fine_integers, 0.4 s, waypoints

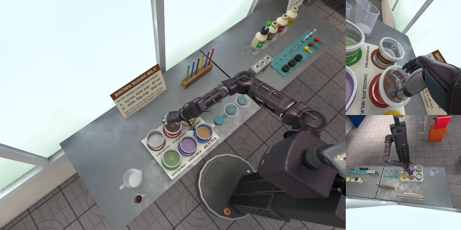R 554 49 169, 1 0 -100, 82 57 1, 59, tips 12 7 106, 18 80 106, 4 78 104, -11 82 102, -23 82 88. Base. Camera 362 353 1186, 20 -32 -93, -82 -57 2
55363,4938,16856,14563,27779,128,5885,1186,725,10555,1774,7979,10584,364,7760,10434,-1066,8225,10198,-2349,8247,8849,0,0,0

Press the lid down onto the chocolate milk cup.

55084,4196,18418,14666,27843,-21,8060,1099,-1525,10045,1777,9402,10069,365,9433,10197,-1067,9500,9849,-2360,9215,8256,-3,-8,0
